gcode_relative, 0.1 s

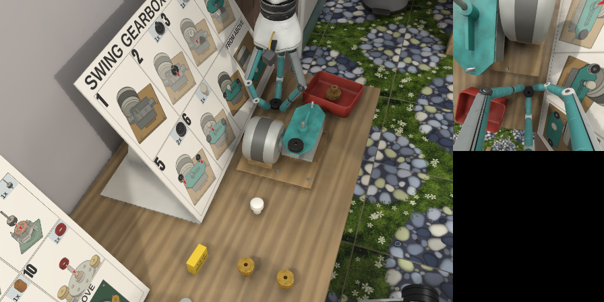R 482 -253 16, 0 0 -100, 87 -49 0, 22, tips 0 -17 200, 15 9 200, -16 10 200. Camera 371 425 648, 21 -63 -75, -97 -24 -6

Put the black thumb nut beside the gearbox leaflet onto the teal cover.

G91 G1 X-0.4 Y-0.1 Z-0.5 A-0.2 B0.0 C0.5 S5.6
M100 (index) -1.1 -0.5 -0.8
M100 (middle) 0.9 -0.5 -0.8
